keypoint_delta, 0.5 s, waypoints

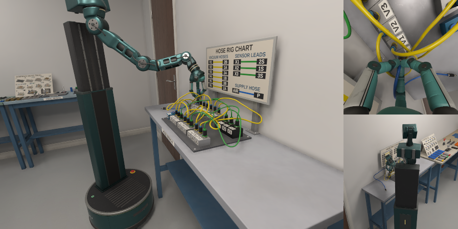R 150 227 1071, 3 100 0, -76 2 65, 3, tips 0 -11 150, 7 4 149, -9 5 150. Base. Camera 1230, -2 30 95, 100 6 0

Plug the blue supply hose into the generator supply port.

R499521500512499488482499514t500523485i473485477m529483476 B500500500
